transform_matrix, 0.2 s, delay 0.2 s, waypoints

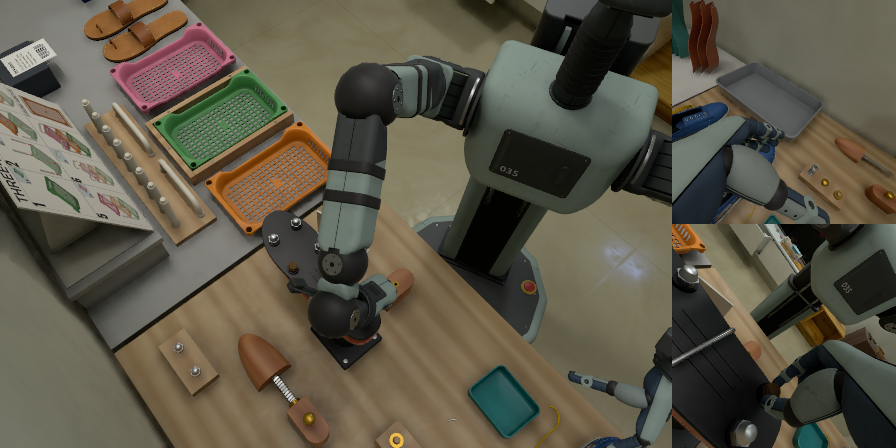R 452 -166 189, 1 0 -100, -94 35 -1, 6, tips 13 26 104, 13 50 105, 6 38 53, -9 36 47. L 529 157 355, 24 -75 -61, -78 -52 33, 81, tips 13 10 103, 18 -89 104, 3 -89 105, -11 -90 102. Base. Camera 775 -75 1093, -43 -21 -88, -43 90 0
right matrix: -0.352 -0.936 0.010 0.452 -0.936 0.352 -0.001 -0.166 -0.003 -0.009 -1.000 0.189; gripper: 0.006; thumb: 0.013 0.026 0.104; index: 0.013 0.050 0.105; middle: 0.006 0.038 0.053; ring: -0.009 0.036 0.047
left matrix: 0.572 -0.783 0.244 0.529 -0.398 -0.525 -0.753 0.157 0.717 0.333 -0.612 0.355; gripper: 0.081; thumb: 0.013 0.010 0.103; index: 0.018 -0.089 0.104; middle: 0.003 -0.089 0.105; ring: -0.011 -0.090 0.102
base: 0.000 0.000 0.000

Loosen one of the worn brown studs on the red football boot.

right matrix: -0.352 -0.936 0.011 0.452 -0.936 0.352 -0.007 -0.166 0.003 -0.013 -1.000 0.189; gripper: 0.007; thumb: 0.013 0.025 0.104; index: 0.013 0.053 0.105
left matrix: 0.571 -0.784 0.244 0.529 -0.399 -0.525 -0.752 0.156 0.717 0.332 -0.613 0.355
base: 0.000 0.000 0.001
